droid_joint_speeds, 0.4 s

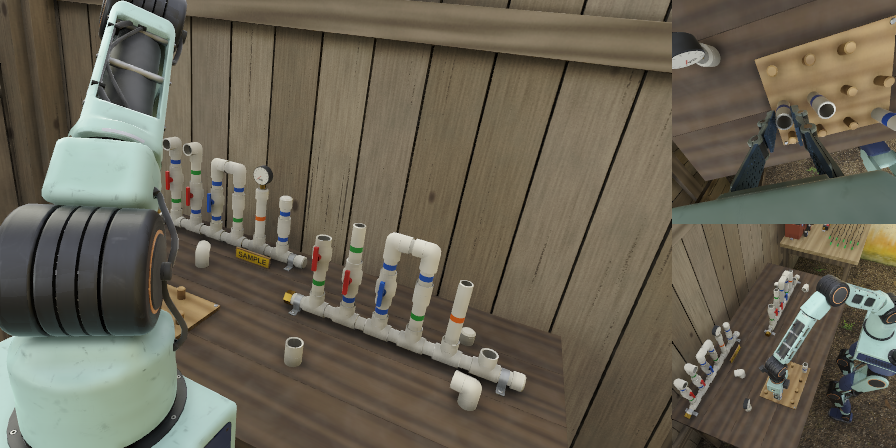R joints -36 51 23 87 -24 48 67, 377 436 72, -2 -2 -100, 1 -100 2, 26. Torso joints 394. Base. Camera -177 -302 564, 85 36 -37, 43 -89 12

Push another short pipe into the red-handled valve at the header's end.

[0.09, -0.25, 0.07, 0.04, 0.10, 0.20, -0.10, 0.90, 0.000, 0.000, 0.000, 0.000]
